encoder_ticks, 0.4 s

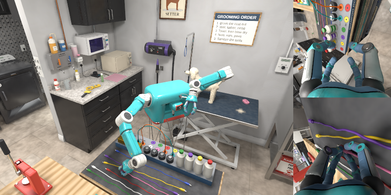R joints 82 67 -109 67 95 -97 19, 406 -583 933, -53 -41 -74, 85 -24 -47, 8, tips 0 -6 122, 16 0 123, 0 16 122, -6 0 123. L joints 128 47 -82 121 -84 57 -71, 350 -32 1209, 43 -42 -80, -90 -9 -44, 44, tips 0 29 123, 29 0 123, 0 -29 123, -29 0 123. Torso joints 470. Base. Camera 1200 -736 1923, -80 34 -48, 40 92 -1
2979,2816,804,2805,3125,941,2260,8,0,-6,122,16,0,123,0,16,122,-6,0,123,3508,2583,1116,3429,1088,2698,1240,44,0,29,123,29,0,123,0,-29,123,-29,0,123,470,0,0,2048

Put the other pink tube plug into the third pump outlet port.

2994,2826,808,2812,3123,924,2257,0,0,2,117,3,0,117,0,4,116,10,0,114,3508,2583,1116,3429,1088,2698,1240,44,0,29,123,28,0,123,0,-29,123,-28,0,123,470,0,0,2048
